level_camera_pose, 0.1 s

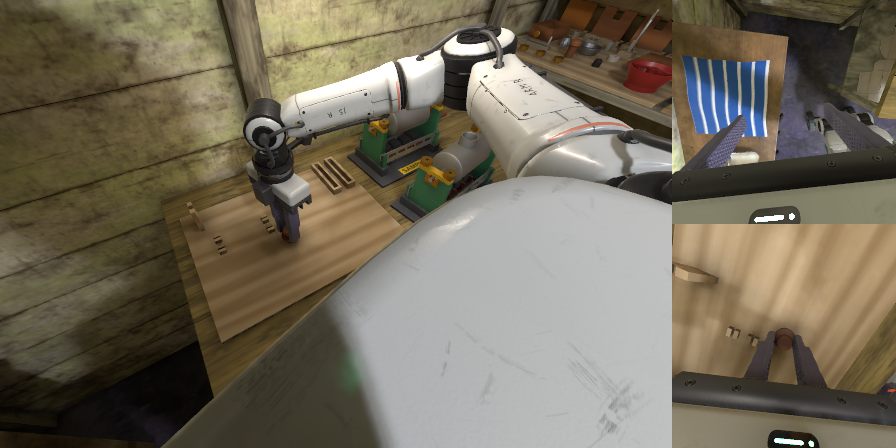R -107 487 388, 0 100 0, 73 0 -69, 30. L -561 232 -88, 0 100 0, 69 0 72, 128. Base. Head -46 50. Camera 527, 0 77 64, 100 0 0
R473622347500600500573500431030 L360558228500600500569500572128 B500500500 E500500

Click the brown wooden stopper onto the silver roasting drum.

R473622347500600500573500431013
